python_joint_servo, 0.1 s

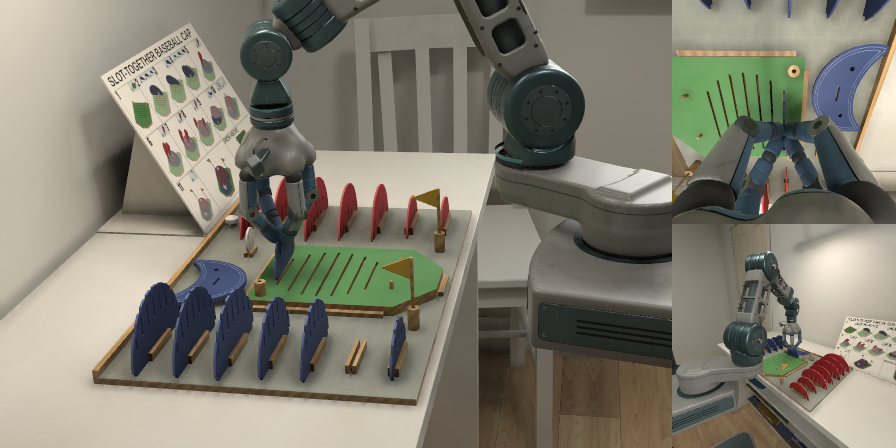R joints 22 -53 17 110 5 54 60, 532 103 849, 1 -5 -100, 84 -55 4, 5, tips 0 -12 156, 12 0 156, 0 12 156, -12 0 156. Torso joints 503. Base. Camera -162 1407 1426, 39 -84 -36, -91 -41 -5
arm.servo_j([0.391, -0.923, 0.303, 1.916, 0.081, 0.935, 1.047])
arm.gripper.move(0.005)
arm.move_thumb(0.000, -0.012, 0.156)
arm.move_index(0.012, 0.000, 0.156)
arm.move_middle(0.000, 0.012, 0.156)
arm.move_ring(-0.012, 0.000, 0.156)
torso.move(0.503)
base.move(0.000, 0.000, 0.000)

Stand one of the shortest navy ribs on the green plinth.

arm.servo_j([0.394, -0.924, 0.303, 1.922, 0.080, 0.929, 1.046])
arm.gripper.move(0.000)
arm.move_thumb(0.000, -0.002, 0.151)
arm.move_index(-0.004, 0.000, 0.147)
arm.move_middle(0.000, -0.004, 0.147)
arm.move_ring(0.004, 0.000, 0.147)
